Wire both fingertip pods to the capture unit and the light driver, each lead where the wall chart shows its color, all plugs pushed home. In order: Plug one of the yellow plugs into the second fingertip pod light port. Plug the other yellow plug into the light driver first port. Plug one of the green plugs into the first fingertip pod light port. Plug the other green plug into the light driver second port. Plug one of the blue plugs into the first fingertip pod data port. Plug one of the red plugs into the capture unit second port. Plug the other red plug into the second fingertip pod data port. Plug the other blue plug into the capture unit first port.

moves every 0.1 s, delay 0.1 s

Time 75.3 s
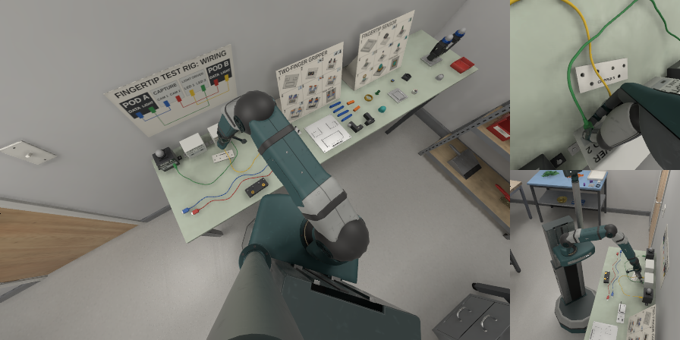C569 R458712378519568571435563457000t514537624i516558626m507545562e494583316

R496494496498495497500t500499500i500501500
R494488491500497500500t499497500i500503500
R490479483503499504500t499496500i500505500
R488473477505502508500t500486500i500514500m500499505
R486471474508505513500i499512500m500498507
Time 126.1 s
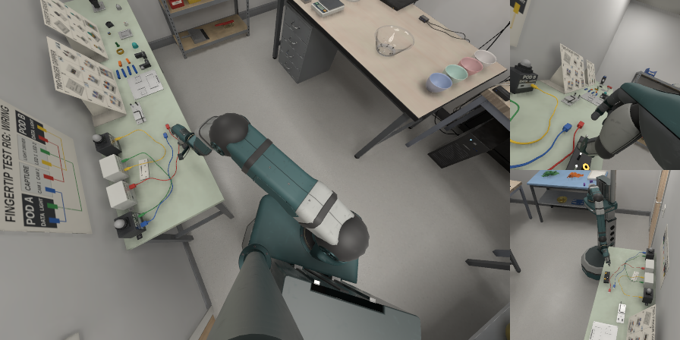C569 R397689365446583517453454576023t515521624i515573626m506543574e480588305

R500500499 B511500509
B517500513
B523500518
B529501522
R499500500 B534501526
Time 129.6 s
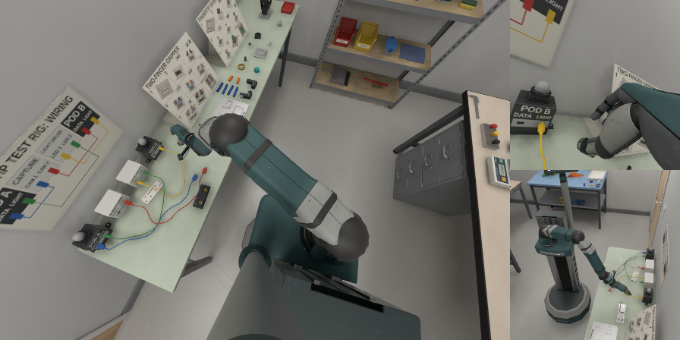C569 R397689365446583516453454576023t515521624i515573626m506543574e480588305

R500499499 B513501507
B507501504
hold
hold
hold
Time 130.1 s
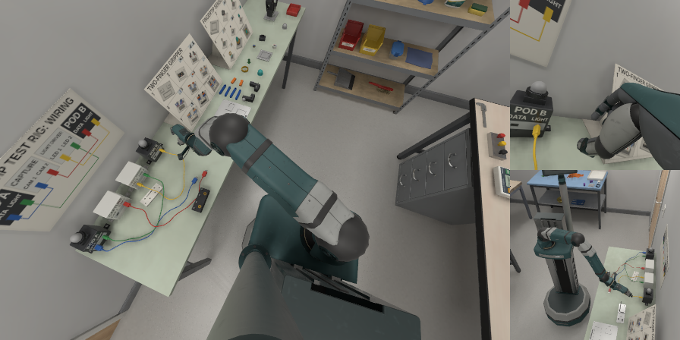C569 R397689365446583517453454576023t515521624i515573626m506543574e480588305

hold
hold
hold
hold
hold
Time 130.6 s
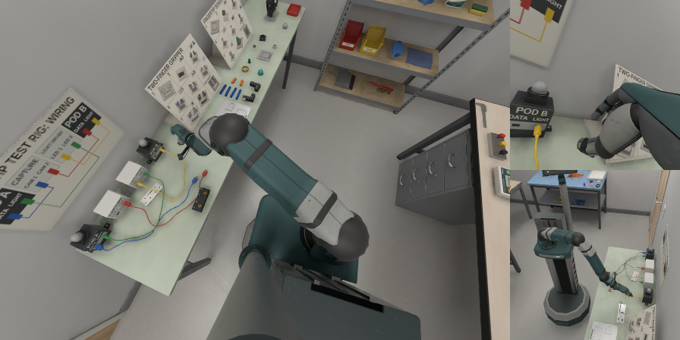C569 R397689365446583517453454576023t515521624i515573626m506543574e480588305

hold
R505500493501498496500 B500500500
R511501486502496491500
R519503477502494486500
R524505469503491482500
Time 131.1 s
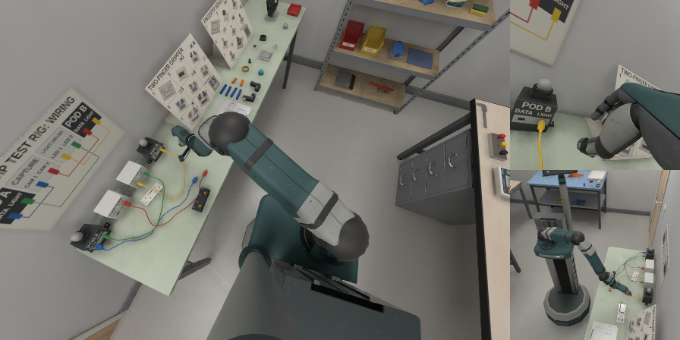C569 R401690361453587516447457573023t515521624i515573626m506543574e481582303

R529507462504488478500
R532509459504485476500
R534511458503484475500
R533514458502483476500
R530518462502483479500
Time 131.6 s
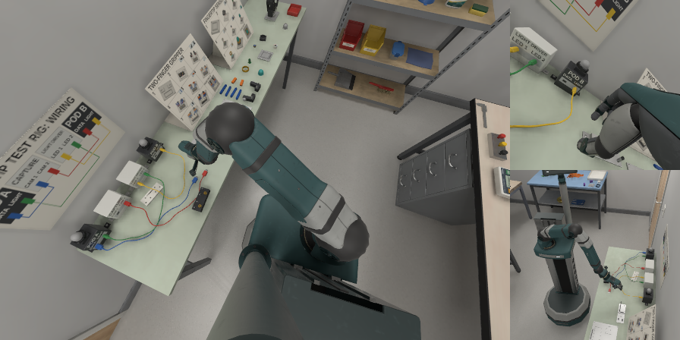C569 R418695341487598516418480553023t515521624i515573626m506543574e483569297

R525520468501485482500
R517520479500490488500
R510518489500494493500
R505511495
hold
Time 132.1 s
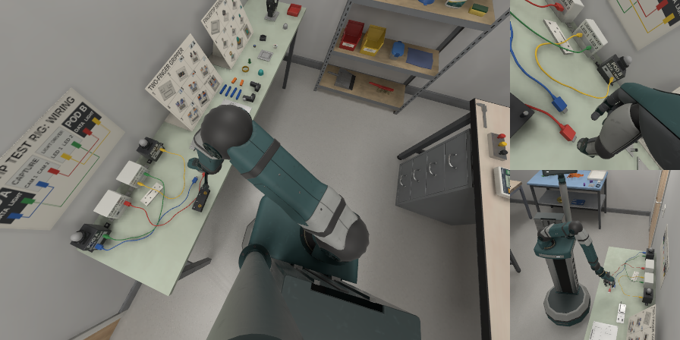C569 R429705329506598517406500535023t515521624i515573626m506543574e481571295

hold
hold
R498509500i500498500
R496518500499501500500t501507499i501492499m500500499
R495525500t500503500i500496500m500500501
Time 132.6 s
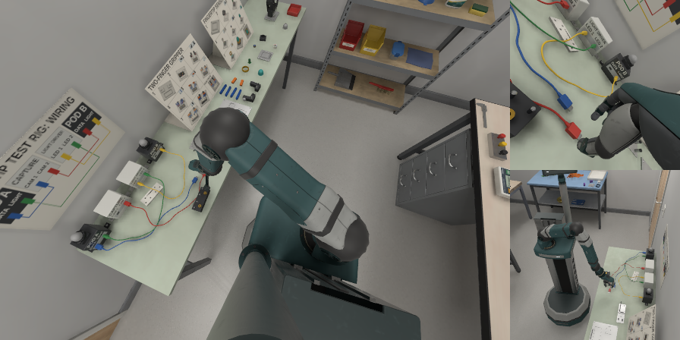C569 R428709329507598516407500536020t515522624i516571626m506543574e480574296

R496527500499501501500t501509498i501491498m500500499
R498523500t499499500i499500500m500500501
R499516500i499502500
R500508500t499497501
R500502500
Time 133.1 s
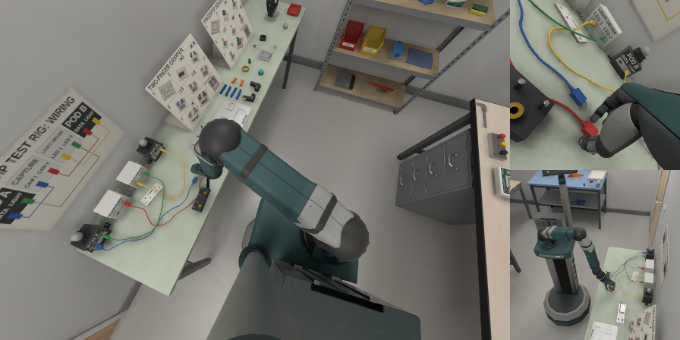C569 R427719329506599515407500537016t515524624i515568625m506543575e477583298

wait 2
Rt500505500i500497500
hold
Rt500505500i500496500
Rt501505500i500496500
Ri500496500
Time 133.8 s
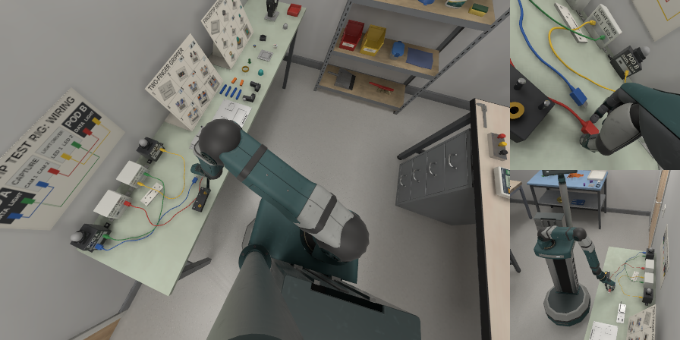C569 R427719329506599515407500537011t515529624i515566625m506543575e477583298

Rt500504500i500496500
Rt500505500i500495500
Rt500503500i500499500
Rt501504499i501496499m500500499
Rt501505498i501495498m500500497
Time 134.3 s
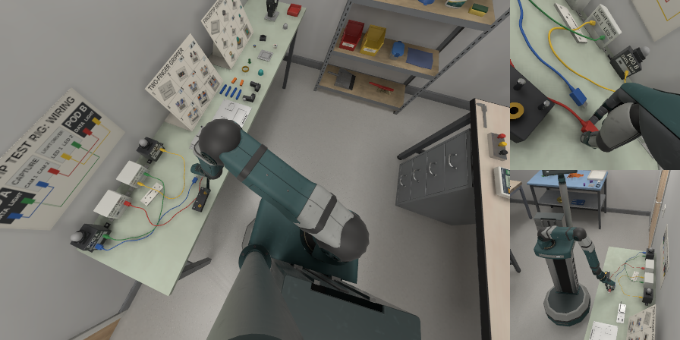C569 R427719329506599515407500537007t515532625i515563626m506543575e477583298

R495502504t501507498i501493498
R486501510501498499500m500500497
R482502513505493498500m500500497
R483503512511486497500
R489504507515481497500i500496499m500500497
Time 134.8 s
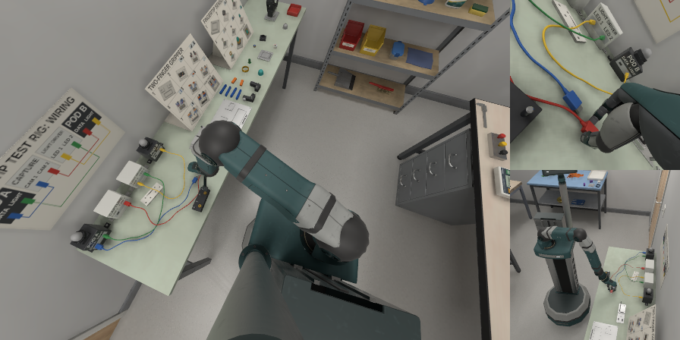C569 R422719333507598521405500530006t515531625i516561625m506544570e475586298

R495504501517480497500
R499505498518481498500m500500497
R501505497519482499500
R502505497520483500500
R502505497520484501500
